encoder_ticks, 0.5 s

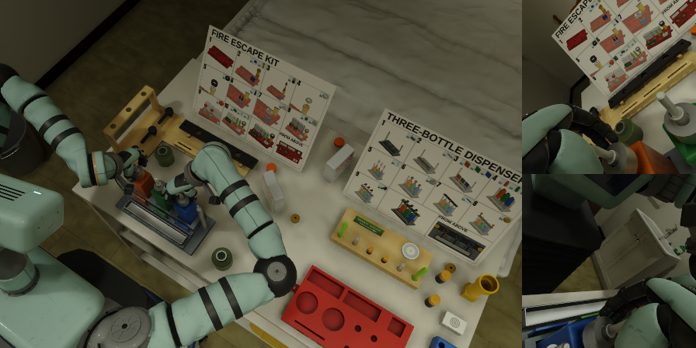R joints 87 56 -60 105 149 -92 -33, 430 -75 159, 0 0 -100, -58 82 0, 37, tips 13 14 105, 20 64 106, 5 64 105. L joints 116 52 -89 134 104 -110 156, 430 76 161, 0 0 -100, -98 -22 0, 37, tips 12 -15 104, 20 -64 105, 6 -65 105. Torso joints 171. Base. Camera 159 -490 1192, 38 24 -89, 54 -84 0
3037,2686,1361,3239,3746,998,1674,37,13,14,105,20,64,106,5,64,105,3372,2644,1037,3571,3228,795,3828,37,12,-15,104,20,-64,105,6,-65,105,171,0,0,2048

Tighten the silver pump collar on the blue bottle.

3038,2684,1360,3237,3747,998,1676,22,13,23,104,20,53,105,5,57,105,3372,2645,1037,3571,3228,795,3827,25,12,-20,104,20,-57,105,6,-58,105,171,0,0,2048
